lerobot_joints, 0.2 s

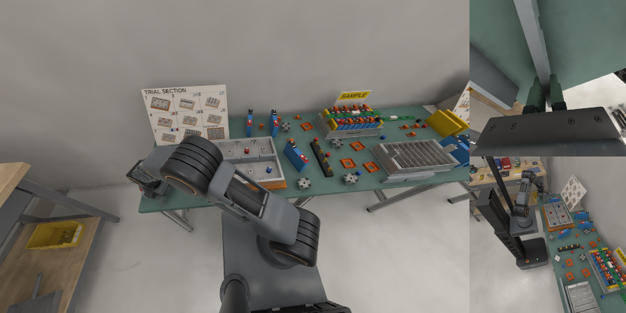R joints -62 49 87 0 44 80, 301 463 44, 0 1 -100, -31 -95 -1, 12. Torso joints 522. Base. Head -5 56. Camera 11 160 718, 56 -5 -83, -9 -100 0
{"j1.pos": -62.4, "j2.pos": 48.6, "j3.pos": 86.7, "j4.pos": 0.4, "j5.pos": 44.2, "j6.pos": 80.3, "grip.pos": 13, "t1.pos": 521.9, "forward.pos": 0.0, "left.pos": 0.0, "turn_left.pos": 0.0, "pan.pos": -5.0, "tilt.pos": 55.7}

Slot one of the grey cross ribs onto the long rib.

{"j1.pos": -62.4, "j2.pos": 47.4, "j3.pos": 87.1, "j4.pos": 0.3, "j5.pos": 45.1, "j6.pos": 80.3, "grip.pos": 0, "t1.pos": 522.0, "forward.pos": 0.0, "left.pos": 0.0, "turn_left.pos": 0.0, "pan.pos": -5.1, "tilt.pos": 55.6}
